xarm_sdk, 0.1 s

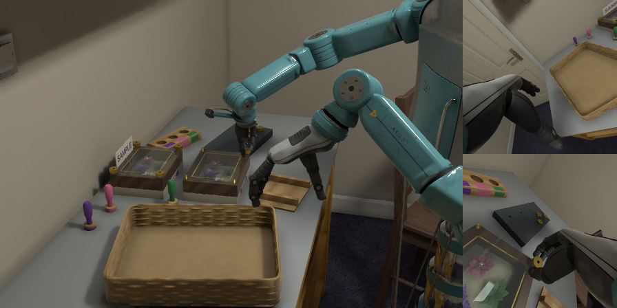R 489 -398 860, 0 0 -100, -40 -91 0, 22, tips 15 30 124, 25 66 125, 6 67 125. L 478 233 1056, 0 0 -100, -100 0 0, 96, tips 15 12 123, 21 -106 124, 4 -106 125. Base. Camera 647 1108 1547, -7 -91 -42, -100 8 -1
right.set_servo_cartesian([489.0, -398.2, 860.3, 179.9, 0.0, -23.9])
right.set_gripper_position(192)
right.move_thumb(15.3, 29.5, 123.7)
right.move_index(24.6, 65.7, 124.9)
right.move_middle(6.3, 66.8, 125.2)
left.set_servo_cartesian([478.1, 233.2, 1056.0, 180.0, -0.1, -90.0])
left.set_gripper_position(850)
left.move_thumb(15.2, 12.0, 123.1)
left.move_index(21.2, -105.7, 124.2)
left.move_middle(4.1, -106.2, 125.3)
base.move(0.0, 0.0, 0.0)

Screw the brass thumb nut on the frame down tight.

right.set_servo_cartesian([488.1, -398.4, 860.4, 180.0, 0.2, 4.2])
right.set_gripper_position(232)
right.move_thumb(15.0, 27.7, 123.7)
right.move_index(24.6, 67.8, 124.9)
right.move_middle(6.3, 68.1, 125.2)
left.set_servo_cartesian([478.2, 233.1, 1056.1, 180.0, 0.0, -90.0])
base.move(0.1, 0.0, 0.0)
